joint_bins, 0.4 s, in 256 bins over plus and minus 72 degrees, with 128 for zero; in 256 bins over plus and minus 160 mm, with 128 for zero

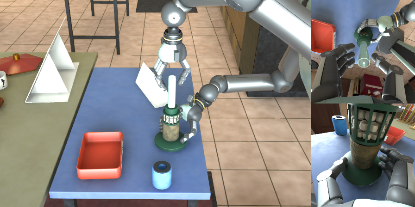R joints 3 21 -18 103 -43 -11 100, 540 0 38, 51 80 -30, 86 -47 19, 80, tips 0 -49 145, 23 49 147, 0 49 147, -23 48 146. L joints 126 5 -121 87 -64 37 -166, 549 12 255, 0 0 -100, -92 -39 0, 42, tips 0 30 145, 23 -29 146, 0 -29 146, -23 -29 146. Torso joints 697. Base. Camera 428 1065 822, 14 -84 -52, -99 -16 0

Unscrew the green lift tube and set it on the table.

128 128 128 127 128 129 127 173 128 128 128 128 128 128 128 128 128 128 128 128 128 128 129 129 128 128 129 77 128 127 128 128 129 128 128 129 128 128 129 128 128 128 128 128
